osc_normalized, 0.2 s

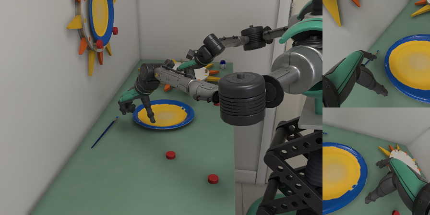R 506 39 61, 4 11 -99, 95 -32 1, 96, tips 15 -13 123, 24 106 124, 6 106 125, -10 40 66, -22 39 60. L 559 293 62, -2 -13 -99, -99 15 0, 96, tips 15 12 123, 24 -104 125, 6 -107 126, -9 -40 66, -21 -39 60. Base. Camera 18 1131 603, 42 -78 -46, -89 -46 -3

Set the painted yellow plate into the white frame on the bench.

[-0.013, 0.035, 0.001, 0.000, 0.000, 0.000, -1.00, 0.000, 0.000, 0.000, 0.000, 0.000, 0.000, 0.000, 0.000, 0.000, 0.000, 0.000, 0.000, 0.000, 0.000, 0.000, 0.000, 0.000, 0.000, 0.000, 0.000, 0.000, -1.00, 0.000, 0.000, 0.000, 0.000, 0.000, 0.000, 0.000, 0.000, 0.000, 0.000, 0.000, 0.000, 0.000, 0.000, 0.000, 0.000, 0.000, 0.000]
